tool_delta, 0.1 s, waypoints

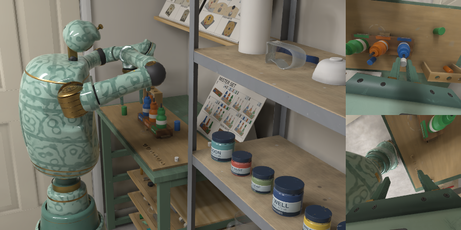R -185 639 1901, 1 100 -2, 97 -1 23, 74. L -130 673 2224, -1 100 -1, -26 0 97, 17. Base. Camera 873, 0 35 94, 100 0 0

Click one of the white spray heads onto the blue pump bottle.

R499500501500501500500 L501500505500499501494 B500500500
